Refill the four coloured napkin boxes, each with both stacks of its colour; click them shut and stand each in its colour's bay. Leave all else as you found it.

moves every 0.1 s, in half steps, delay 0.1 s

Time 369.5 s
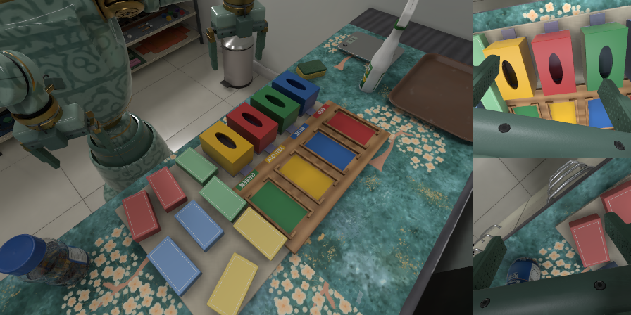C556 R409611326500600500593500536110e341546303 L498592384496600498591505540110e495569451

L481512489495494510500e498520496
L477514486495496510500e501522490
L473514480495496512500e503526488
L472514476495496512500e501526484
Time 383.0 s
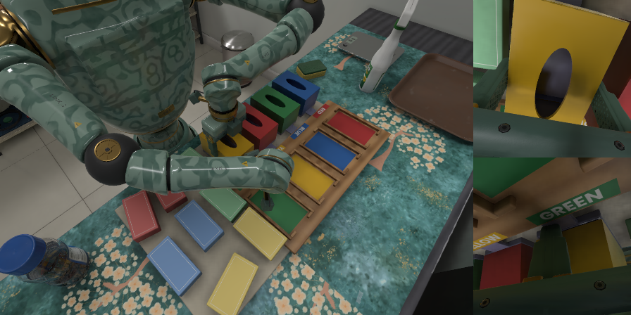C556 R505645340482581555409507460000e444585307 L490635351500600501569500572082e539571403

L500488502
hold
hold
hold
L498498500
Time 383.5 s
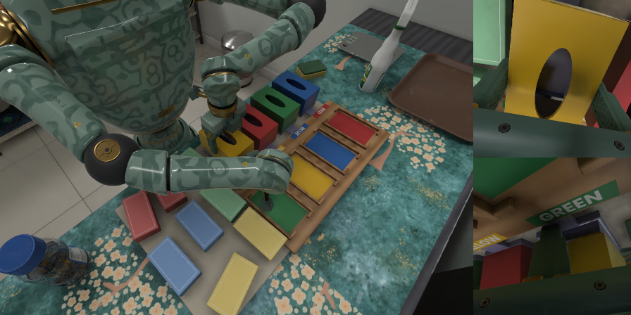C556 R505645340482582555409507460000e444585307 L489632351500600500569500572082e539569403

hold
R498498502
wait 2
R500494502 L500496500
R502488500 L500490500e500502502
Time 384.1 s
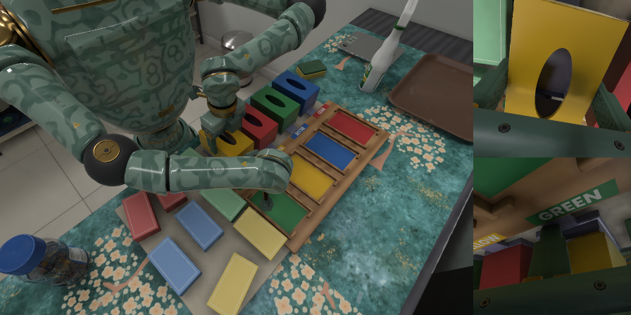C556 R505645340482582555409507460000e444585307 L489631351500600500569500572082e539569403

R506472494 L500470500
R509456485498500498540 L500448504
R511450455489492491540 L507426513500502500500
R511454427479484485540 L518420523500506500500
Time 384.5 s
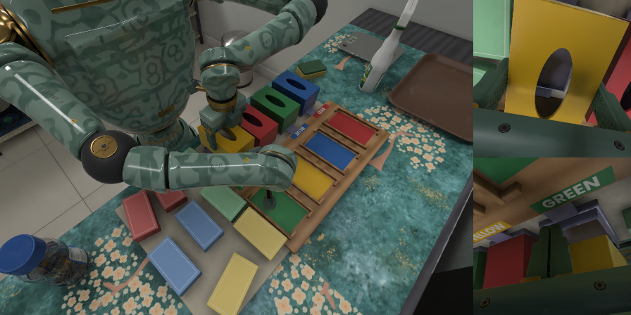C556 R507639339483582555409508460015e444581306 L490625351500600500569500572082e539565403

R510466410473480480530 L541448549500512500500
R509480400469478478500 L557480570500518500500e534500590
R509490396469478478500 L565496579502520500500e533516606
R511498395470478476500 L567500581502520500500e523516610
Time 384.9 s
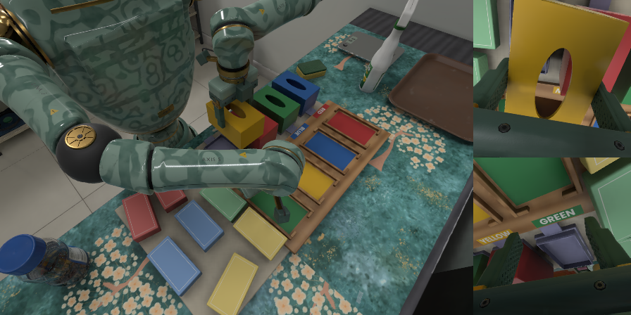C556 R509632322488591539415511448070e443571301 L496614359500600499574500568082e545558416

R509510396470476476500 L567500581502520500500e514514615
R509522402469478478500 L565500579502520498500
R507524422475484482500 L552500566502518498500
R505520448483488487500 L537500547500512500500
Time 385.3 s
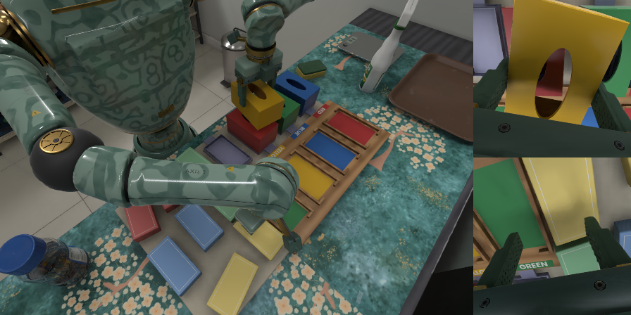C556 R511634297502599513429510430070e438569296 L513614378500600500584500554082e548561441

R502510472490494493500 L518500523500506500500
R501502492496498498500 L505500508
hold
hold
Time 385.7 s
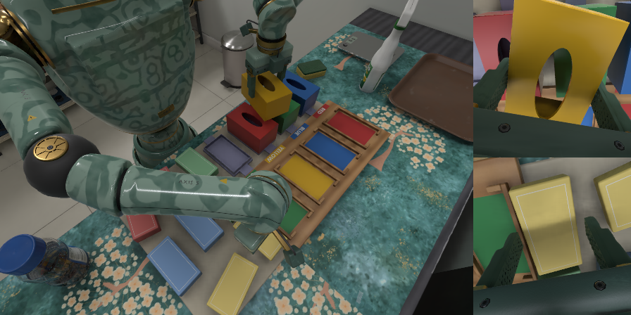C556 R512637289507600505434508425070e437570295 L518614384500600500587500549082e548562450

R495508512502502498519
R491520519506502496500
R493526516
R497526508502500498500
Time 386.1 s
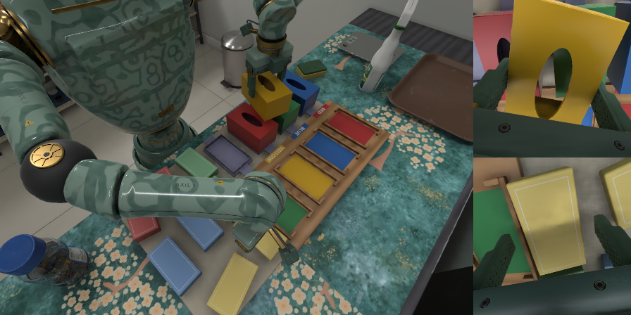C556 R511640292509599507434511426089e435572293 L518614384500600500587500549082e548562450

R502516504
hold
hold
R498498500500500500463
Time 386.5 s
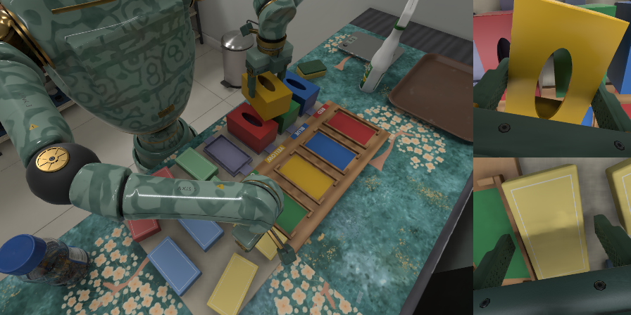C556 R511643292509599508434512426089e435574294 L518614384500600500587500549082e548562450

hold
hold
hold
R500494502
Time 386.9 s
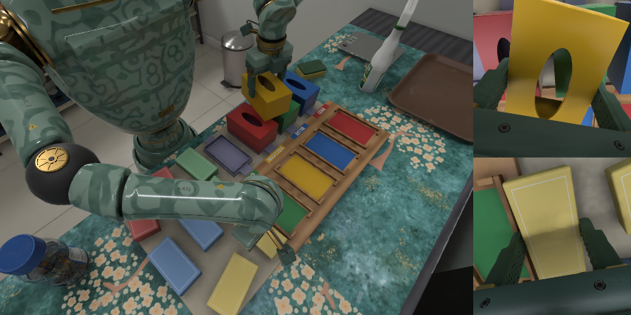C556 R511643292509599508434512426058e435574294 L518614384500600500587500549082e548562450

R500474500
R496454504500500500492
R481444519498502502500
R463448538496502504500 L498498502
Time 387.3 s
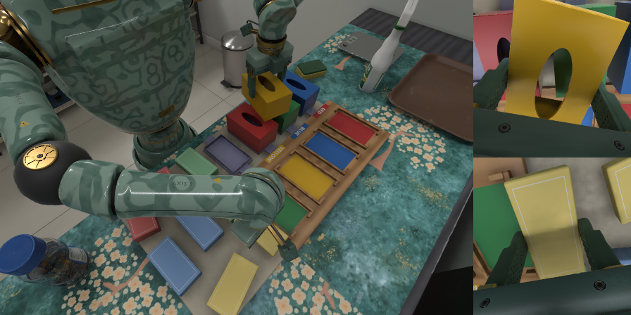C556 R511637293509599508434512426056e434571292 L518614384500600500587500549082e548562450

R446468556496502504504e462486471
R433490570498502506500
R429500575497502508500
R427500577497500508500
